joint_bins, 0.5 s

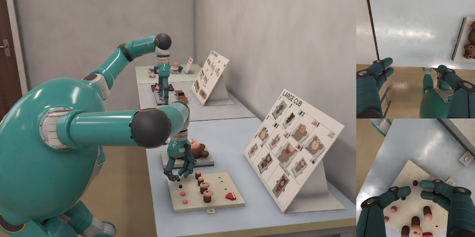R joints 122 71 -87 126 97 -78 36, 423 -146 25, 1 1 -100, 72 70 1, 16, tips 0 -17 129, 12 16 131, -12 17 130. L joints 132 100 -72 124 -61 102 -28, 386 293 194, 1 0 -100, 9 -100 0, 94, tips 0 56 146, 12 -55 147, -12 -55 147. Torso joints 346. Base. Camera 371 -1196 596, 4 95 -32, 100 -5 -2

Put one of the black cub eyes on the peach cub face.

123 126 126 129 121 132 130 11 128 133 128 128 124 128 128 125 128 128 128 128 128 128 128 128 191 128 128 128 128 128 128 128 128 128 128 128 128 128
